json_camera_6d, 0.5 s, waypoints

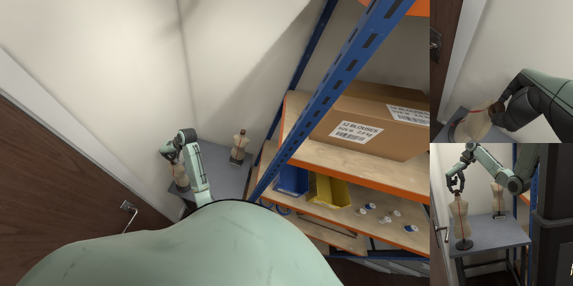R -239 93 809, 0 61 79, -94 -28 21, 13, tips 20 33 149, 20 79 151, 8 53 84, -13 51 75. Base. Head 21 52. Camera 1085, 0 -61 -79
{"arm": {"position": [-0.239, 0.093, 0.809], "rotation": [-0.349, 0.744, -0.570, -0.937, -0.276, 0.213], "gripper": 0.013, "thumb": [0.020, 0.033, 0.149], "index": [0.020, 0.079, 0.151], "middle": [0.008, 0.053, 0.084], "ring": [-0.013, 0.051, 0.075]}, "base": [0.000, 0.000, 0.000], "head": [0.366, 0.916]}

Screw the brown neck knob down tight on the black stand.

{"arm": {"position": [-0.239, 0.094, 0.809], "rotation": [-0.350, 0.744, -0.569, -0.937, -0.277, 0.214], "gripper": 0.014, "thumb": [0.003, 0.035, 0.149], "index": [0.037, 0.078, 0.151], "middle": [0.008, 0.053, 0.083], "ring": [-0.013, 0.051, 0.075]}, "base": [0.000, 0.000, 0.000], "head": [0.366, 0.916]}
